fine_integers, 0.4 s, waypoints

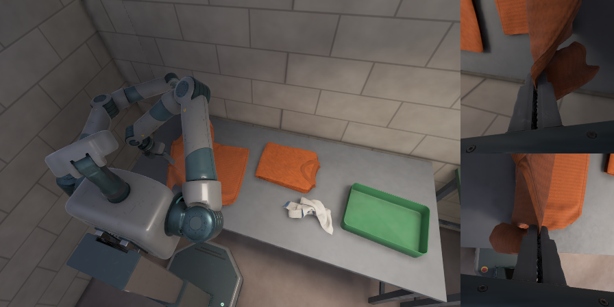R 388 130 357, 20 -26 -95, 0 -97 26, 3. L 760 128 343, 20 -35 -92, -8 93 -37, 3. Base. Camera -109 -467 1342, 51 27 -81, 34 -94 -10
38810,12956,35697,28632,421,2908,258,76018,12801,34316,-1719,29012,-5475,286,0,0,0

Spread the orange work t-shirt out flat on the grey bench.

38802,13102,35519,28653,404,2928,0,75986,13044,34194,-1704,28994,-5613,0,66,-26,-3
